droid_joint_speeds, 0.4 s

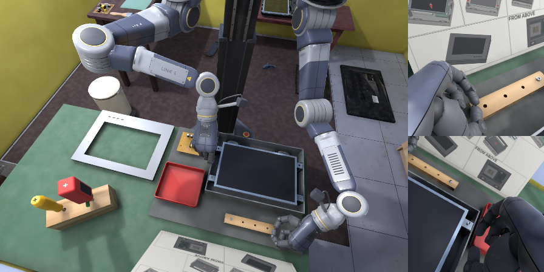R joints 34 92 -108 117 44 -70 108, 454 -72 955, 2 18 -98, 99 -14 0, 7, tips 17 31 106, 18 63 108, 7 43 74, -10 40 66, -21 39 59. L joints 10 54 -1 31 51 -71 -27, 663 131 869, -23 -58 -78, -94 34 2, 0, tips 17 -36 105, 19 -54 108, 6 -44 68, -10 -41 60, -22 -40 55. Torso joints 600. Base. Camera 760 -86 1576, -52 -3 -86, -8 100 1

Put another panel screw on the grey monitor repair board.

[0.00, 0.00, 0.00, 0.00, 0.00, 0.00, 0.00, 0.92, 0.000, 0.000, 0.000, 0.000, 0.000, 0.000, 0.000, 0.000, 0.000, 0.000, 0.000, 0.000, 0.000, 0.000, 0.000, -0.02, -0.06, 0.06, 0.05, 0.04, 0.02, 0.21, 1.00, 0.000, 0.000, 0.000, 0.000, 0.000, 0.000, 0.000, 0.000, 0.000, 0.000, 0.000, 0.000, 0.000, 0.000, 0.000, 0.000, 0.000, 0.000, 0.000]
